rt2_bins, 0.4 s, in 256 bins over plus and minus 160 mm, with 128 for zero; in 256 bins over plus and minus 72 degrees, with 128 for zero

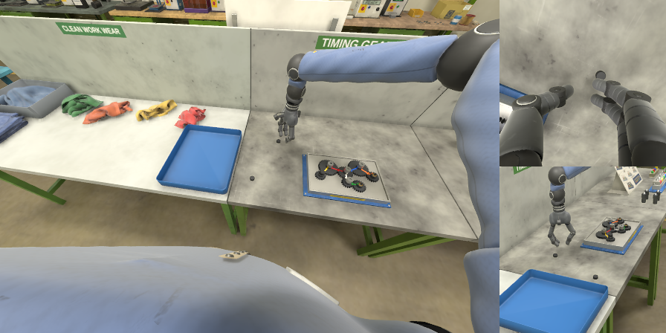R 817 79 72, -2 -1 -100, 83 55 -2, 31, tips 0 -27 176, 15 26 178, -15 26 178. Base. Camera 127 24 717, 54 21 -81, 35 -93 0

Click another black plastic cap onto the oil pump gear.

0 146 152 100 128 127 125 203 128 128 128 128 128 128 128 128 128 128 128 128
